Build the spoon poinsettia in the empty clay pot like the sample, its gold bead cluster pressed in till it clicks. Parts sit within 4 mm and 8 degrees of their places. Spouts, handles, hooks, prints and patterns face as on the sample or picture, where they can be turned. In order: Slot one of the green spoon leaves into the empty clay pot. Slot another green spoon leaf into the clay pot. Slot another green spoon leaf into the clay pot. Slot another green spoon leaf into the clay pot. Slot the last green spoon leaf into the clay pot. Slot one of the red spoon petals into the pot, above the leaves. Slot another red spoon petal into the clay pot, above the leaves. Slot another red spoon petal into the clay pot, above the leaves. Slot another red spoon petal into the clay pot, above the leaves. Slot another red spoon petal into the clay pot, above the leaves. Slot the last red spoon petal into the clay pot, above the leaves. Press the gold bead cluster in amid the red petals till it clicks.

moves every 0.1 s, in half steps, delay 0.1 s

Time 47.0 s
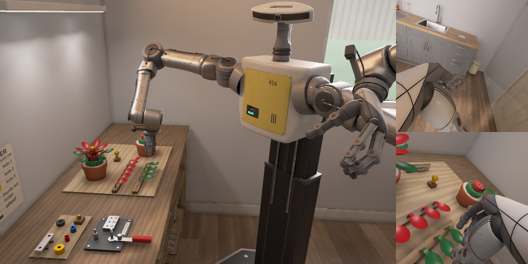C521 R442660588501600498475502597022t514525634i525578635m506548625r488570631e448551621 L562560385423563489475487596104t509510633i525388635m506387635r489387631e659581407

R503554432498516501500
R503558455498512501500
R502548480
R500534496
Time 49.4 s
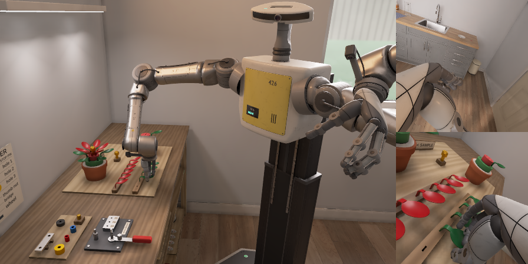C521 R442682569499600498490502599022t514525634i525578635m506548625r488570631e441571601 L562560385423563489475487596104t509510633i525388635m506387635r489387631e659581407

Rt500503501i500498501r500498500
Rt500501501i501498500
Rt500502501
Rt501503500i500498500r500498500
Rt501504500
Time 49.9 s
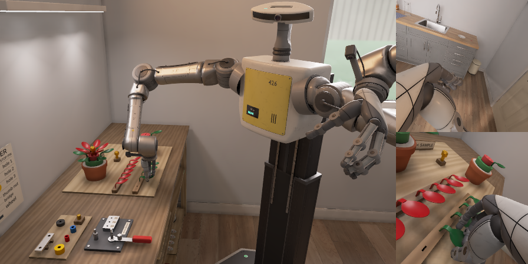C521 R442682569499600498490502599019t515527635i526576635m506548625r488568631e441571601 L562560385423563489475487596104t509510633i525388635m506387635r489387631e659581407

Rt501505500r500498500
hold
Rt501506499r500498500
Rt501507499
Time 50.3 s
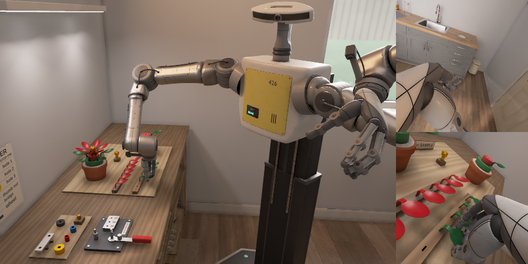C521 R442682569499600498490502599017t515529635i526576636m506548625r488567631e441571602 L562560385423563489475487596104t509510633i525388635m506387635r489387631e659581407

hold
Rt501507499
hold
R501498502
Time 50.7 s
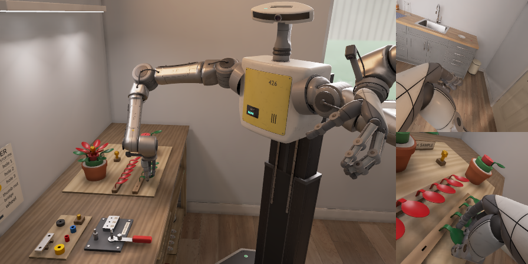C521 R442682569499600498490502599016t515531635i526577636m506548625r488567632e441571601 L563560385423563489475487596104t509510633i525388635m506387635r489387631e659581407

R501488502e498488494
R501476502
R501468502
R501462502
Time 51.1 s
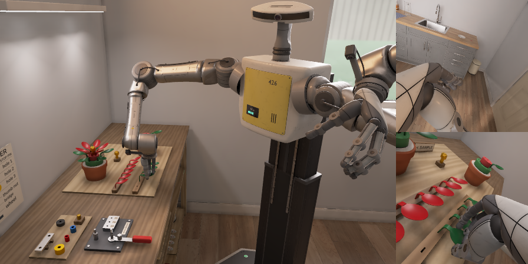C521 R442679569499600498490502599016t515531635i526577636m506548625r488567632e441569601 L562560385423563489475487596104t509510633i525388635m506387635r489387631e659581407

R499450507500498500500
R498440512500492500500
R497436525500482500500
R494436539501472497500
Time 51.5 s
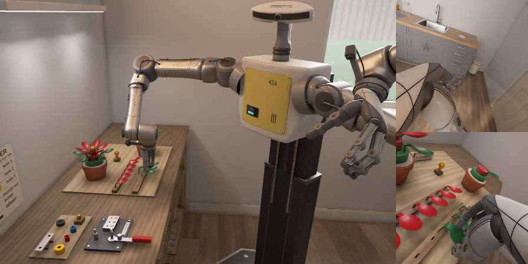C521 R441668570499600497486502599016t515531635i526577636m506548625r488567632e441562606 L562560385423563489475487596104t509510633i525388635m506387635r489387631e659581407

R491444553501464497500
R491452562499460498500
R489460567500460500500
R488466572502462499500
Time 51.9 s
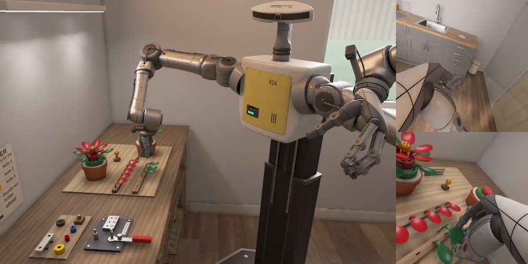C521 R439657582501600497460503592016t515531635i526577636m506548625r488567632e447550619 L562560385423563489475487596104t509510633i525388635m506387635r489387631e659581407

R488470572502462499500
R488474572500460500500
R487478574500460500500
R488480576502462499500
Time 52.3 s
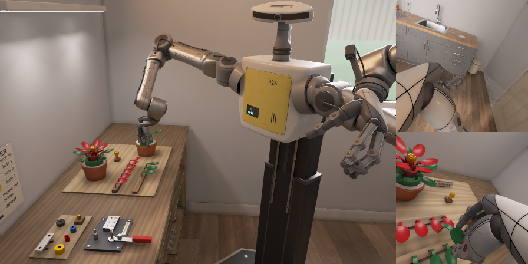C521 R437651597503600498435503576016t515531635i526577636m506548625r488567632e460541637 L562560386423563489475487596104t509510633i525388635m506387635r489387631e659581407

R489482578502462499500
R486484577500460500500
R486486577500460500500
R489488578500462500500e584478548
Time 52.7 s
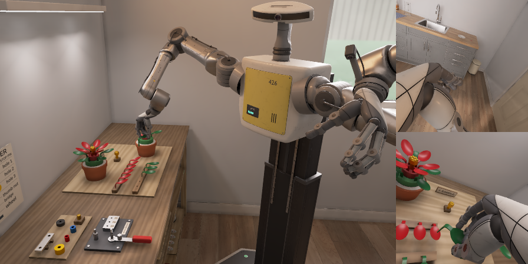C521 R434648613504600500416503553016t515531635i526577636m506548625r488567632e477534652 L562560386423563489475487596104t509510633i525388635m506387635r489387631e659581407

R488490576500462500500
R488492576500460500500
R489492578502460499500
R487494579500460500500
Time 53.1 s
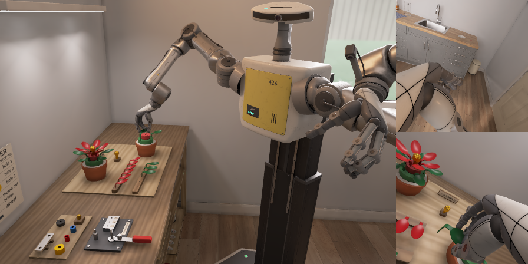C521 R431646630504600502404504526016t515531635i526577636m506548625r488567632e494529660 L562560386423563489475487596104t509510633i525388635m506387635r489387631e659581407

R486494577500460500500
R489494574500464500500
R492494555501474502500
R494496533501484502500
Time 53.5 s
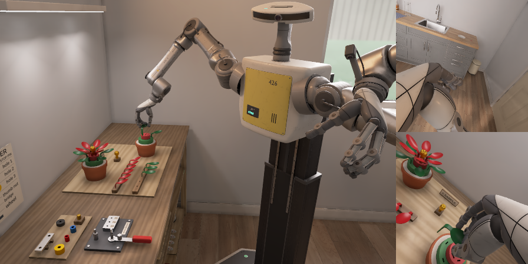C521 R429645644504600504400504502016t515531635i526577636m506548625r488567632e497523659 L562560386423563489475487596104t509510633i525388635m506387635r489387631e659581407

R495496524501488502500
R495494524501490502500
R498498520500490500500e458484465
R500502517500490500500e465490471
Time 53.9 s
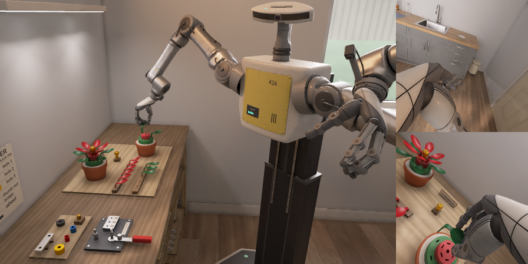C521 R427644650503600505400503491016t515531635i526577636m506548625r488567632e492519654 L562560386423563489475487596104t509510633i525388635m506387635r489387631e659581406

R500502522500490500500e478498483
R496498534500484500500
R493498557500472500500
R492500570500466500500
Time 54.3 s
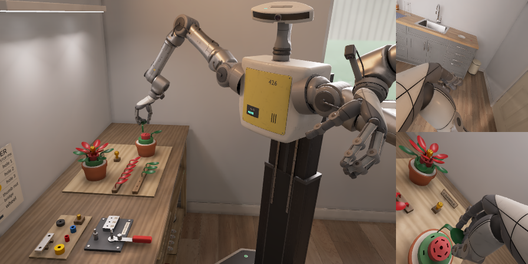C521 R426645657502600505402503479016t515531635i526578636m506548625r488567632e486518649 L562560386423563489475487596104t509510633i525388635m506387635r489387631e659581407

R493504572502470499500
R492510559502480499500
R494516539
R498512520501498502500
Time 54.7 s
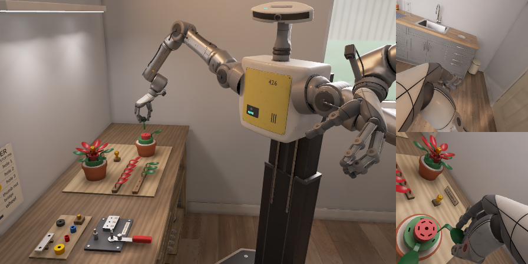C521 R424646669502600506408504461016t515531635i526578636m506548625r488567632e482524650 L562560386423563489475487596104t509510633i525388635m506387635r489387631e659581407

R501504508
hold
hold
hold
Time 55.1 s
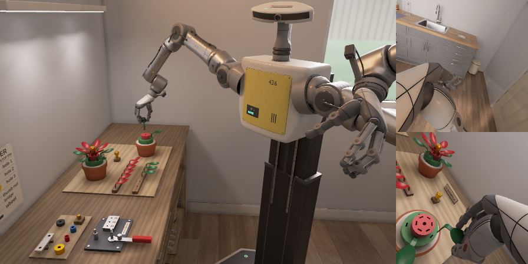C521 R424648672501600506408503460016t515531635i526578636m506548625r488567632e481527652 L562560386423563489475487596104t509510633i525388635m506387635r489387631e659581407

hold
hold
R504496498
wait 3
R503512501501496502500
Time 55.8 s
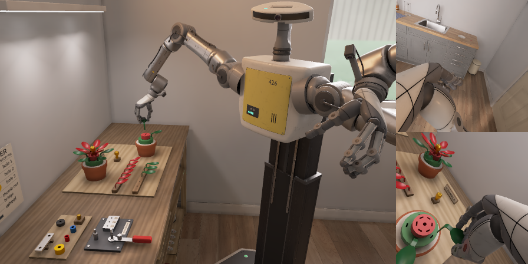C521 R424648672501600506408503460016t515531635i526578636m506548625r488567632e482526651 L562560386423563489475487596104t509510633i525388635m506387635r489387631e659581407

R505524502499494503500
R505530502497496503500
R503528503499498503500
R503524501
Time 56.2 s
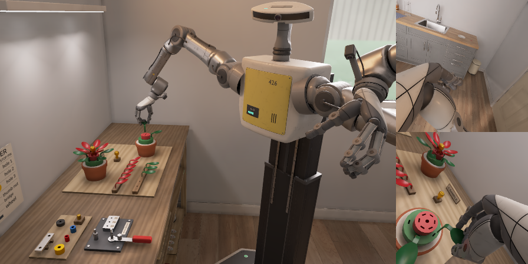C521 R424652672500600505409502458016t515531635i526578636m506548625r488567632e481530653 L562560386423563489475487596104t509510633i525388635m506387635r489387631e659581407

R503518501
R502514499
R502510499
hold
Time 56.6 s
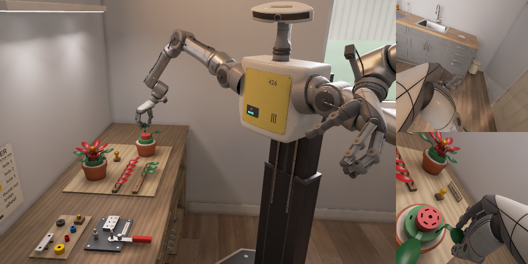C521 R424657672499600505410501457016t515531635i526578636m506548625r488567632e480535654 L562560386423563489475487596104t509510633i525388635m506387635r489387631e659581407

R503500501
hold
hold
R504504498
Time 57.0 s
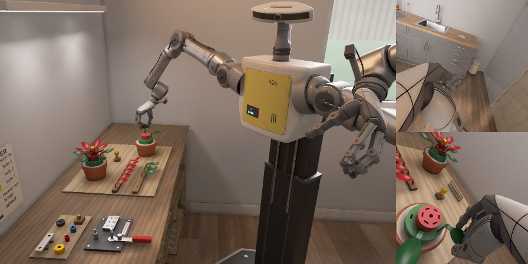C521 R424658672499600505410501457016t515531635i526578636m506548625r488567632e480535654 L562560386423563489475487596104t509510633i525388635m506387635r489387631e659581407

R504508498
R503512501
R501512502
R502512499
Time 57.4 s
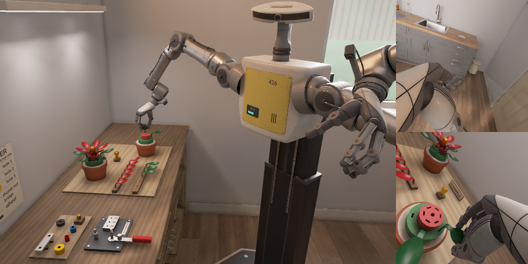C521 R424660672499600505409501458016t515531635i526578636m506548625r488567632e480537655 L562560386423563489475487596104t509510633i525388635m506387635r489387631e659581407

R504510498
hold
hold
hold
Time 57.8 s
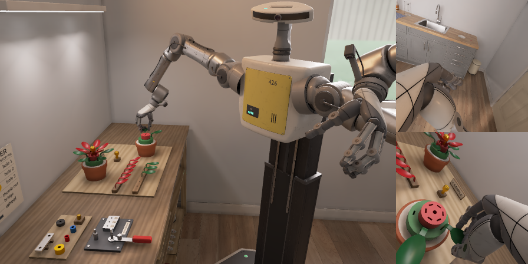C521 R424662672499600505409501458016t515531635i526577636m506548625r488567632e480539655 L562560386423563489475487596104t509510633i525388635m506387635r489387631e659581407

Rt500497500i499502500r500502500
hold
hold
Rt500497500
Rt500497500i500499500
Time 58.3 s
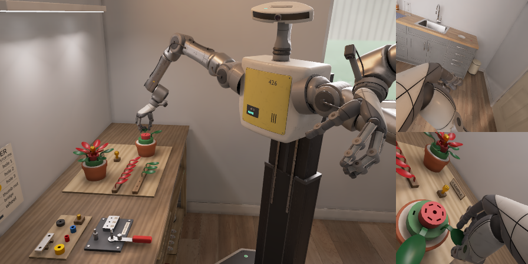C521 R424662672499600505409501458019t515529635i525579636m506548625r488569632e480539655 L562560386423563489475487596104t509510633i525388635m506387635r489387631e659581407

hold
Rt500497500
Rr500501500
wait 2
Rt500501499i500499499r500500499
hold
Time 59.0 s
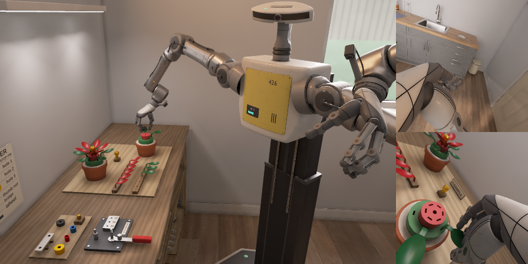C521 R424662672499600505409501458023t514524635i525578636m506548625r488570632e480539655 L562560386423563489475487596104t509510633i525388635m506387635r489387631e659581407

hold
hold
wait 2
Re494502496
hold
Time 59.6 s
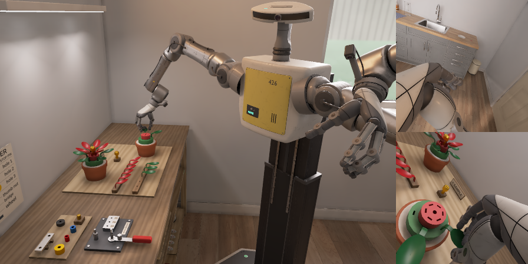C521 R424662672499600505409501458022t514525634i525578635m506548625r488570631e480539655 L562560386423563489475487596104t509510633i525388635m506387635r489387631e659581407

hold
hold
hold
R503498501e493502494
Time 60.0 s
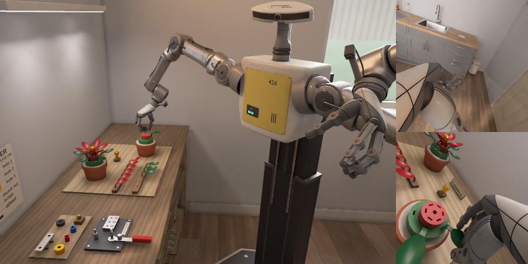C521 R424662672499600505410501457022t514525634i525578635m506548625r488570631e479539655 L562560386423563489475487596104t509510633i525388635m506387635r489387631e659581407

Re491502493
R499490498
R502478499
R506470498
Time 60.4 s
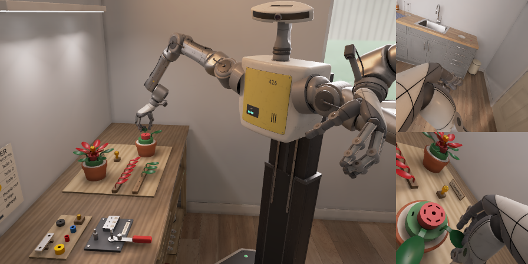C521 R424661672499600505410501457022t514525634i525578635m506548625r488570631e478538654 L562560386423563489475487596104t509510633i525388635m506387635r489387631e659581407

R506466493500504500500
R507470480498510501500
R509480464498518501500
R511488448500526500500
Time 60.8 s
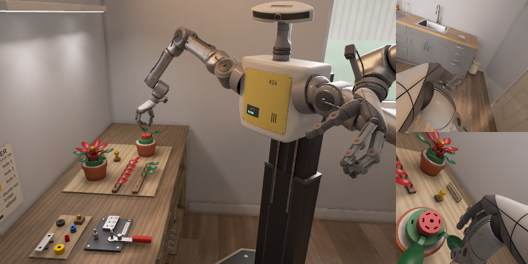C521 R425655669499600505407501462022t514525634i525578635m506548625r488570631e484532656 L562560386423563489475487596104t509510633i525388635m506387635r489387631e659581407

R513494441499532498500
R514496438497536499500
R516498439498536501500
R519500436497536499500e555522534
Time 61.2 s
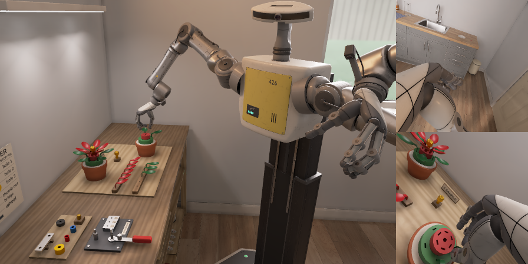C521 R427654657501600505401501486022t514525634i525578635m506548625r488570631e490528658 L562560386424563489475487596104t509510633i525388635m506387635r489387631e659581407

R521504429497538499500e542532528
R514502429498538501500
R511500433500538500500e493522503
R512500435500538500500e464508486
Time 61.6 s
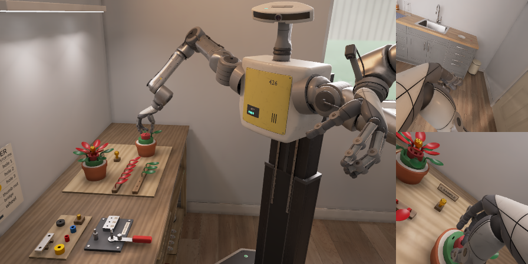C521 R431654642502600503401502514022t514525634i525578635m506548625r488570631e499534664 L563560386423563489475487596104t509510633i525388635m506387635r489387631e659581407

R512502435500538500500e441496472
R514502434498538501500e425494459
R515504436500538500500e418496451
R517506437500538500500
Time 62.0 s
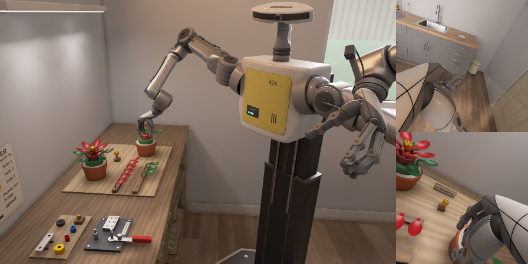C521 R433655628502600501409501541022t514525634i525578635m506548625r488570631e489534659 L562560386423563489475487596104t509510633i525388635m506387635r489387631e659581406

R517508435499538498500
R515508436497538499500
R515508436500538500500
R517510435500538500500
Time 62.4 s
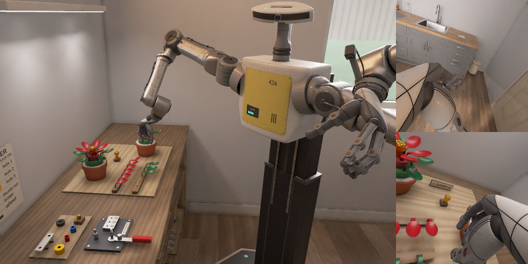C521 R436657614502600499424502566022t514525634i525578635m506548625r488570631e472536648 L562560386423563489475487596104t509510633i525388635m506387635r489387631e659581407

R515512436500538500500
R515514436498538501500
R515516436498538501500
R514520438499538498500
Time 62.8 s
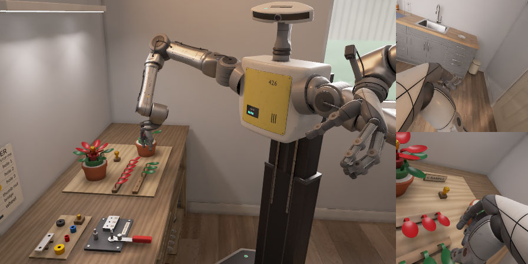C521 R439659600501600499446502584022t514525634i525578635m506548625r488570631e457541633 L562560385423563489475487596104t509510633i525388635m506387635r489387631e659581407

R515522440499538498500
R513528443498538501500
R513534447498538501500
R512540454498534501500
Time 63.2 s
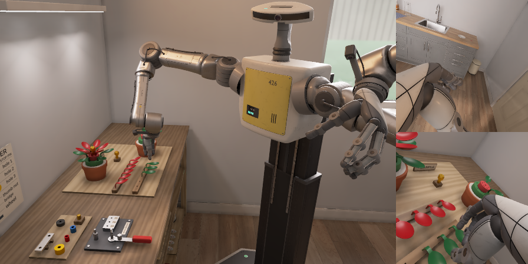C521 R441665587500600498472502596022t514525634i525578635m506548625r488570631e447548618 L562560385423563489475487596104t509510633i525388635m506387635r489387631e659581407

R510548466498528501500
R507546480498518501500
R503538492
R500522500
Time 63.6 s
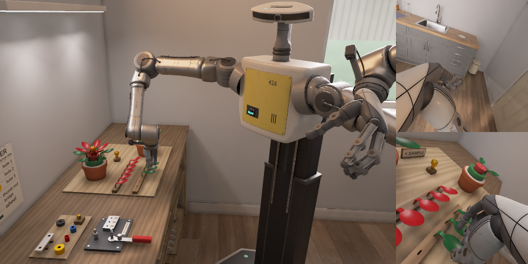C521 R443674580499600498490502599022t514525634i525578635m506548625r488570631e442558608 L562560385423563489475487596104t509510633i525388635m506387635r489387631e659581407

R501508502500500500500
hold
hold
R501500502
R501508502
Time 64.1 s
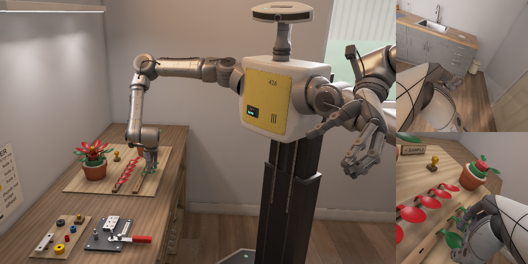C521 R443677580499600498490502600022t514525634i525578635m506548625r488570631e442561607 L563560386423563489475487596104t509510633i525388635m506387635r489387631e659581407

R501516502
R501518502
R501516502
R501514502
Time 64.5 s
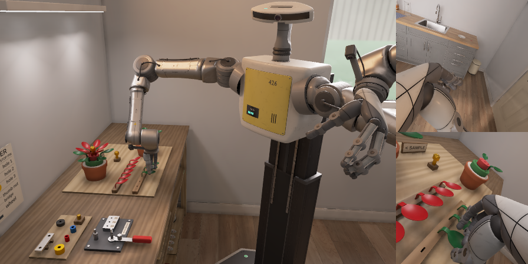C521 R443680580499600498490502599022t514525634i525578635m506548625r488570631e441563606 L562560385423563489475487596104t509510633i525388635m506387635r489387631e659581407

R501512502
hold
hold
R503500501
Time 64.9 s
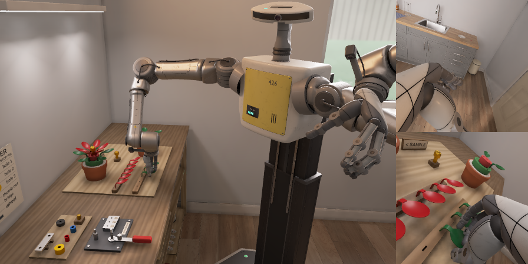C521 R443682580499600498490502599022t514525634i525578635m506548625r488570631e441565605 L562560385423563489475487596104t509510633i525388635m506387635r489387631e659581407

hold
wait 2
Rt500502501i501498500r500498500
hold
Rt500503501
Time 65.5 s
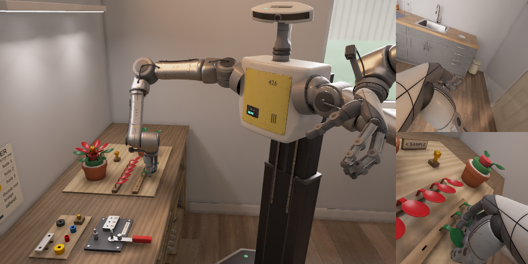C521 R443683580499600498490502599021t514526635i525577635m506548625r488569631e441565605 L562560385423563489475487596104t509510633i525388635m506387635r489387631e659581407

Rt501505500i500498500r500498500
Rt501506500
Rt501507499r500498500
Rt501507499
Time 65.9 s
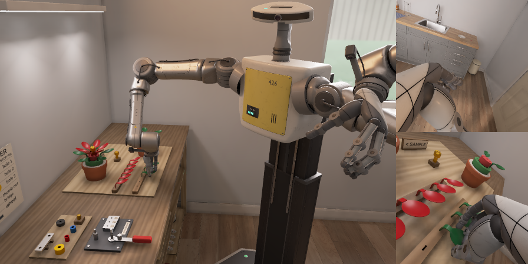C521 R443683580499600498490502599017t515529636i526576635m506548625r488567631e441565605 L562560385423563489475487596104t509510633i525388635m506387635r489387631e659581407

Rt501507499i499498500
Rt501507499
Rt501507499
Rt501508499
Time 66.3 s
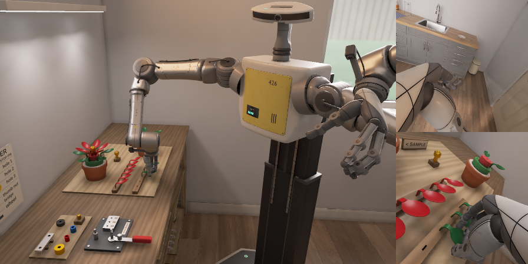C521 R443683580499600498490502599015t515531636i525577636m506548625r488567631e441565605 L562560385423563489475487596104t509510633i525388635m506387635r489387631e659581407

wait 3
R499500503
R500500504
R500500504
hold
hold
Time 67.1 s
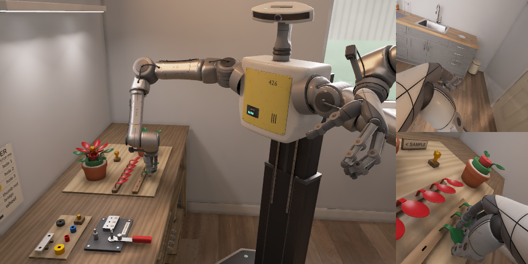C521 R443683580499600498490502599015t515531636i525577636m506548625r488567632e441565605 L563560385423563489475487596104t509510633i525388635m506387635r489387631e659581407

R501488502
R501474502
R501466502
R501460502
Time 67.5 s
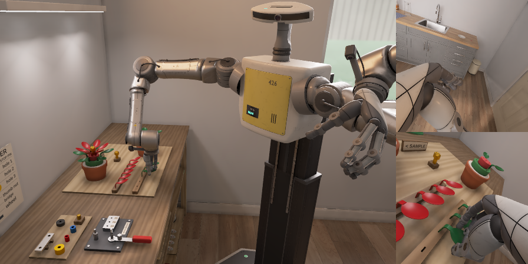C521 R443680580499600497490502599015t515532636i525577636m506548625r488567632e441563606 L562560385423563489475487596104t509510633i525388635m506387635r489387631e659581407

R500452504500506500500
R499446507500514500500
R498452512501520497500
R496464512499524498500
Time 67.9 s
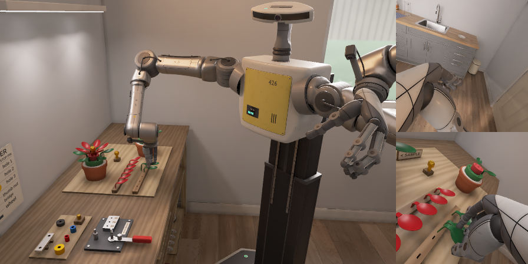C521 R442670581499600498495502600015t515532636i525577636m506548625r488567632e443556611 L562560385423563489475487596104t509510633i525388635m506387635r489387631e659581407

R496478510500522500500
R497488508500514500500
R500494504500508500500
hold
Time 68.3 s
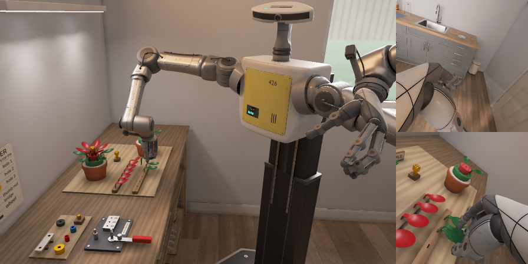C521 R441665583499600498509502600015t515532636i525577636m506548625r488567632e445553615 L562560386423563489475487596104t509510633i525388635m506387635r489387631e659581407

R503498501500500500500
hold
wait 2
R500494504500506500500
R499488509500514500500
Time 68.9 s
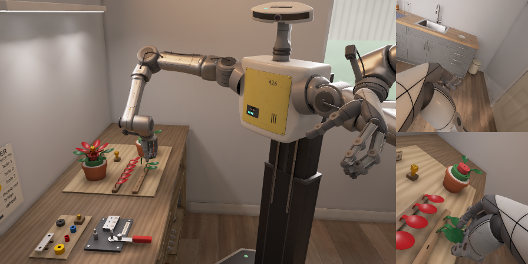C521 R441664583499600498511502599015t515532636i525577636m506548625r488567632e445553615 L562560385423563489475487596104t509510633i525388635m506387635r489387631e659581407

R497482514500522500500
R492478518500530500500
R490474523499534498500
R490474528499538498500
